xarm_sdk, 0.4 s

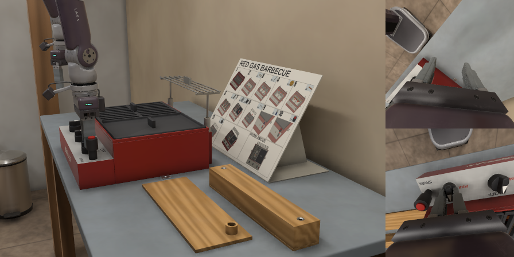R 381 -60 101, 0 0 -100, 0 100 0, 20. L 396 379 178, -1 -1 -100, 82 57 -1, 64. Base. Camera 203 -1186 439, 37 89 -27, 92 -39 -2
right.set_servo_cartesian([381.1, -60.0, 100.7, -180.0, 0.2, 179.8])
right.set_gripper_position(178)
left.set_servo_cartesian([396.2, 379.1, 177.8, -179.5, 0.0, 124.5])
left.set_gripper_position(578)
base.move(0.0, 0.0, 0.0)

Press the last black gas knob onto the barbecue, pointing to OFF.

right.set_servo_cartesian([380.6, -59.7, 120.2, -180.2, 0.4, 179.8])
right.set_gripper_position(179)
left.set_servo_cartesian([396.3, 378.8, 177.8, -179.5, 0.0, 124.5])
